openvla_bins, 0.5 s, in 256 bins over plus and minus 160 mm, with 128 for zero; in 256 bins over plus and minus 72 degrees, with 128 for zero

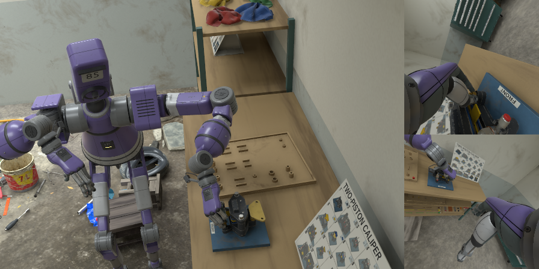R -399 160 1486, 8 83 55, 83 25 -50, 96, tips 15 -12 123, 21 106 124, 4 106 125, -13 107 122. L 73 302 1560, 55 75 36, 16 -52 84, 1, tips 15 -35 124, 16 -57 125, 7 -44 66, -10 -41 58. Base. Camera 2014, -7 -83 -55

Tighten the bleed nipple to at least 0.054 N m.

128 128 128 128 128 128 255 128 128 128 128 128 128 128 128 128 128 128 128 130 129 127 122 58 81 13 127 133 129 128 123 129 128 128 128 128 128 129 128 128 128
